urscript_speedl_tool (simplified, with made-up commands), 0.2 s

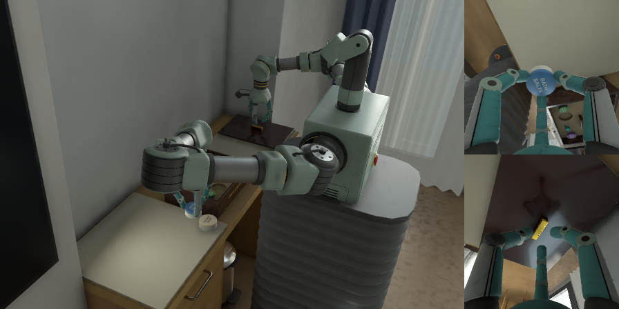R 156 914 1777, 0 100 0, 42 0 91, 32, tips 0 -24 147, 21 12 146, -20 12 147. L -71 859 1095, -1 100 0, -97 0 23, 44, tips 0 29 146, 27 -15 146, -26 -15 146. Base. Camera 985, 3 52 85, 100 -5 0

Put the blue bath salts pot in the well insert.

right: speedl(in_tool([0.000, 0.000, 0.000, 0.00, 0.00, 0.00]), a=5)
right: rq_move(197)
right: set_thumb([0.000, 0.000, 0.000])
right: set_index([0.000, 0.000, 0.000])
right: set_middle([0.000, 0.000, 0.000])
left: speedl(in_tool([-0.242, -0.026, 0.014, 0.00, 0.00, 0.00]), a=5)
left: rq_move(202)
left: set_thumb([0.000, 0.000, 0.000])
left: set_index([0.000, 0.000, 0.000])
left: set_middle([0.000, 0.000, 0.000])
set_base([0.000, 0.000, 0.00])
